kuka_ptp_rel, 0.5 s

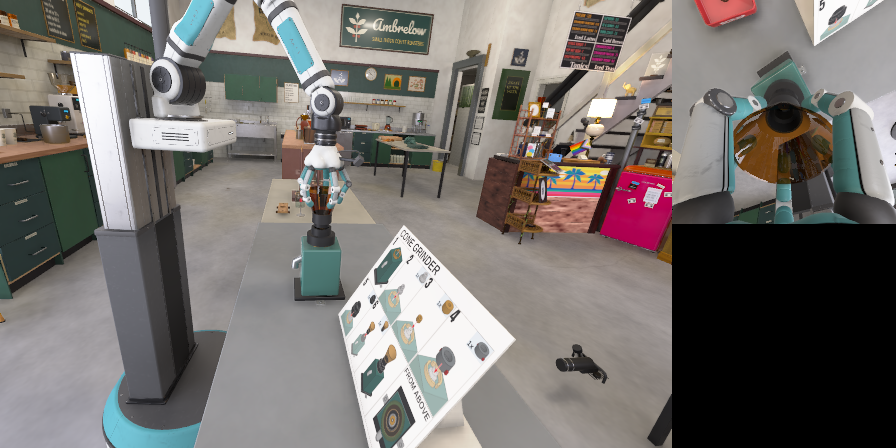R joints 21 31 117 0 33 149, 497 -164 291, 0 0 -100, -98 -18 0, 75, tips 0 -45 146, 43 -13 146, 26 37 146, -27 36 146, -43 -13 146. Torso joints 871. Base. Camera 497 -1013 521, 5 94 -33, 100 -3 6

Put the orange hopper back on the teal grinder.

PTP_REL {A1 0.03, A2 1.37, A3 -0.07, A4 -0.01, A5 -1.30, A6 -0.03}
GRIP(59.7)
